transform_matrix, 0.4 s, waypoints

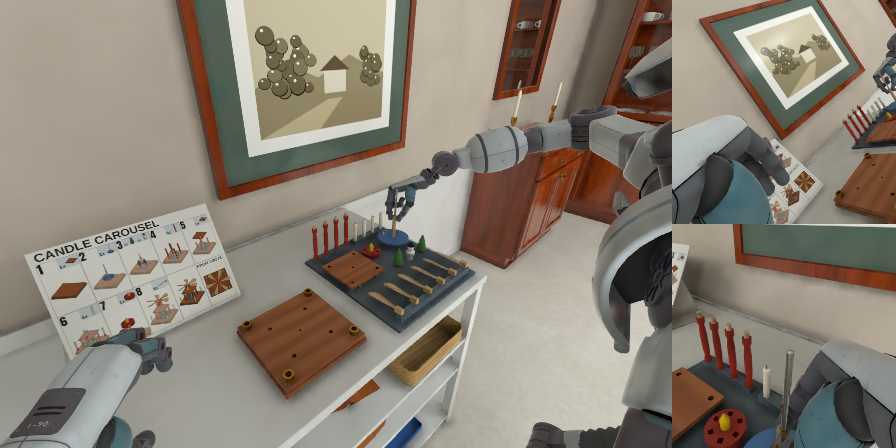R 732 -308 128, -4 47 -88, 99 15 3, 0, tips 21 44 152, 24 72 154, 9 54 81. L 560 600 296, 37 -35 -86, -61 60 -51, 62, tips 22 -17 153, 30 -99 154, 6 -99 154. Camera 224 640 664, 56 -68 -47, -77 -63 -2
right matrix: -0.146 0.988 -0.043 0.732 0.870 0.149 0.470 -0.308 0.471 0.031 -0.881 0.128; gripper: 0.000; thumb: 0.021 0.044 0.152; index: 0.024 0.072 0.154; middle: 0.009 0.054 0.081
left matrix: -0.698 -0.611 0.373 0.560 -0.716 0.603 -0.353 0.600 -0.009 -0.513 -0.858 0.296; gripper: 0.062; thumb: 0.022 -0.017 0.153; index: 0.030 -0.099 0.154; middle: 0.006 -0.099 0.154

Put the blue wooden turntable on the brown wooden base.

right matrix: -0.147 0.988 -0.042 0.728 0.870 0.150 0.471 -0.251 0.471 0.033 -0.881 0.164; thumb: 0.023 0.058 0.148; index: 0.026 0.059 0.150; middle: 0.009 0.055 0.079
left matrix: -0.698 -0.611 0.373 0.559 -0.716 0.603 -0.353 0.600 -0.009 -0.513 -0.858 0.295; index: 0.030 -0.100 0.155; middle: 0.006 -0.099 0.155
